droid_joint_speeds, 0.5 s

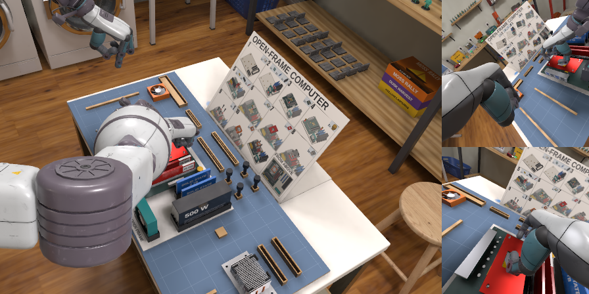R joints 117 30 -122 100 -139 43 -85, 765 -8 35, 0 15 -99, 99 14 2, 23, tips 25 28 134, 25 88 135, 9 55 78. L joints 140 61 -131 120 61 -41 53, 679 249 183, 0 0 -100, -95 33 0, 0, tips 30 -54 100, 26 -60 154, 8 -54 93. Torso joints 469. Camera 501 -738 926, 33 58 -75, 91 -41 8

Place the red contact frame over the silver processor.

[0.00, 0.00, 0.00, 0.01, -0.01, 0.01, 0.01, 0.77, 0.002, -0.019, 0.004, -0.003, 0.021, 0.004, 0.000, 0.000, 0.000, 0.00, 0.00, 0.00, 0.00, 0.00, 0.00, 0.00, 1.00, 0.000, 0.000, 0.000, 0.000, 0.000, 0.000, 0.000, 0.000, 0.000, 0.000]
